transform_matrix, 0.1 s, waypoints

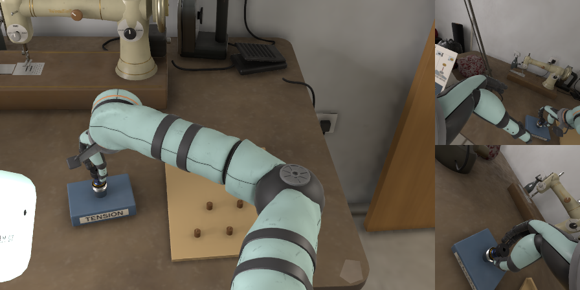R 662 -90 855, -1 -1 -100, 91 42 -1, 30, tips 13 18 105, 20 61 105, 5 61 105. L 478 82 1089, 48 -67 -57, -77 -63 10, 81, tips 13 10 103, 18 -89 104, 3 -89 105. Base. Camera -40 -180 1511, 75 -14 -65, -15 -99 4
right matrix: -0.418 0.908 -0.007 0.662 0.908 0.418 -0.008 -0.090 -0.004 -0.010 -1.000 0.855; gripper: 0.030; thumb: 0.013 0.018 0.105; index: 0.020 0.061 0.105; middle: 0.005 0.061 0.105
left matrix: 0.429 -0.766 0.479 0.478 -0.388 -0.635 -0.668 0.082 0.816 0.101 -0.569 1.089; gripper: 0.081; thumb: 0.013 0.010 0.103; index: 0.018 -0.089 0.104; middle: 0.003 -0.089 0.105
base: 0.000 0.000 0.000

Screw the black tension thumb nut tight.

right matrix: -0.785 0.619 -0.001 0.663 0.619 0.785 -0.002 -0.091 -0.001 -0.002 -1.000 0.853; index: 0.020 0.060 0.105; middle: 0.005 0.061 0.106
left matrix: 0.428 -0.766 0.479 0.479 -0.388 -0.635 -0.668 0.082 0.816 0.100 -0.569 1.089
